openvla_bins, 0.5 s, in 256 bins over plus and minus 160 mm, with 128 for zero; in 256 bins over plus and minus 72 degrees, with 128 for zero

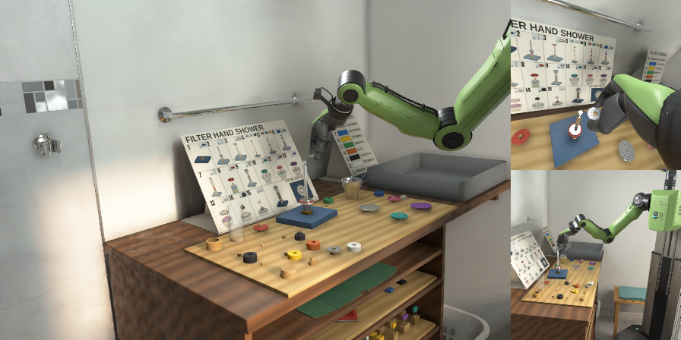R 165 -45 1268, -23 96 16, -14 -20 97, 15, tips 15 26 124, 16 67 125, 7 45 63, -10 43 56. Base. Camera 427, -6 -98 -21

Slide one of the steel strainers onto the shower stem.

108 134 124 128 119 126 1 128 128 128 128 128 128 128 128 128 128 128 128 128 128 128
